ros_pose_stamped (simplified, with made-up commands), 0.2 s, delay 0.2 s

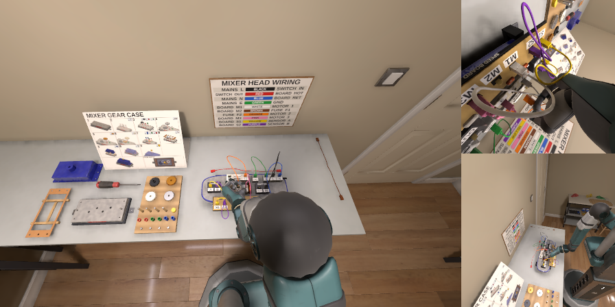R 25 544 148, 51 78 -36, -86 49 -15, 0, tips 18 40 107, 19 52 109, 7 45 62. Base. Head 82 58. Camera -50 242 855, 7 52 -85, 99 -14 0
pose: {position: {x: 0.0251, y: 0.5440, z: 0.1481}, orientation: {x: -0.453, y: 0.690, z: 0.228, w: 0.516}}
gripper: {position: 0.0000}
thumb: {thumb_x: 0.0181, thumb_y: 0.0402, thumb_z: 0.1069}
index: {index_x: 0.0190, index_y: 0.0517, index_z: 0.1086}
middle: {middle_x: 0.0066, middle_y: 0.0448, middle_z: 0.0623}
base: {forward: 0.0000, left: 0.0000, turn_left: 0.000}
head: {pan: 1.432, tilt: 1.014}

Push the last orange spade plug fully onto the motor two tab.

pose: {position: {x: 0.0250, y: 0.5433, z: 0.1394}, orientation: {x: -0.453, y: 0.690, z: 0.227, w: 0.517}}
thumb: {thumb_x: 0.0206, thumb_y: 0.0592, thumb_z: 0.0935}
index: {index_x: 0.0235, index_y: 0.0336, index_z: 0.0941}
middle: {middle_x: 0.0066, middle_y: 0.0448, middle_z: 0.0624}
